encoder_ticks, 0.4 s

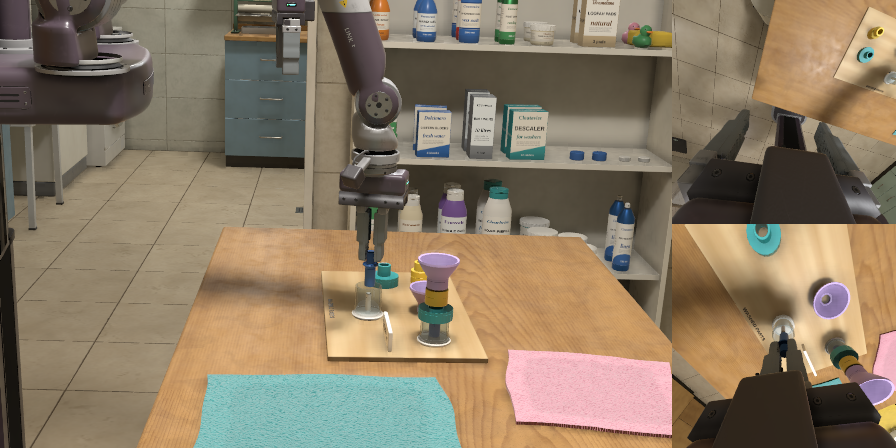R joints 9 51 27 81 0 21 -78, 473 -255 110, 0 0 -100, 93 -36 0, 12. L joints -8 16 9 119 0 37 8, 389 142 337, 0 0 -100, 0 -100 0, 94. Torso joints 911. Base. Camera 190 -1588 538, 16 95 -27, 99 -16 3
2151,2627,2357,2965,2047,2290,1164,12,1956,2225,2151,3398,2048,2467,2140,94,911,0,0,2048

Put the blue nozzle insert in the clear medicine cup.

2149,2653,2359,2947,2047,2282,1128,9,1956,2225,2151,3398,2048,2467,2140,94,911,0,0,2048
